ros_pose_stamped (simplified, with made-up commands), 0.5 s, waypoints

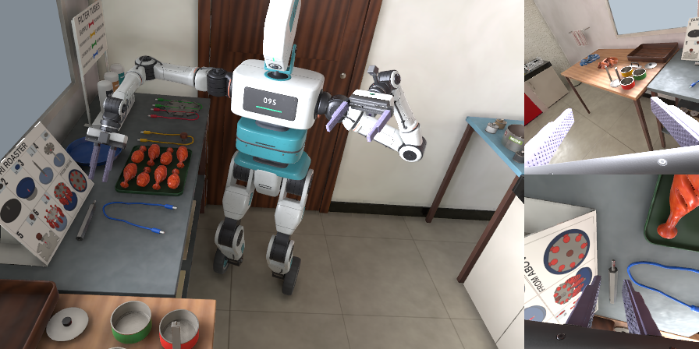R 512 -499 914, 60 4 -80, -24 96 -13, 36. L 352 305 1228, 87 -31 -38, -40 -89 -19, 128. Base. Camera 1459 307 1793, -80 -18 -58, -29 95 10
right_pose: {position: {x: 0.5125, y: -0.4991, z: 0.9143}, orientation: {x: -0.137, y: 0.939, z: -0.024, w: 0.314}}
right_gripper: {position: 0.0360}
left_pose: {position: {x: 0.3524, y: 0.3045, z: 1.2282}, orientation: {x: 0.800, y: -0.227, z: 0.554, w: 0.037}}
left_gripper: {position: 0.1280}
base: {forward: 0.0000, left: 0.0000, turn_left: 0.000}

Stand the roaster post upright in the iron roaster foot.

right_pose: {position: {x: 0.6300, y: -0.4699, z: 0.8807}, orientation: {x: -0.168, y: 0.909, z: 0.070, w: 0.376}}
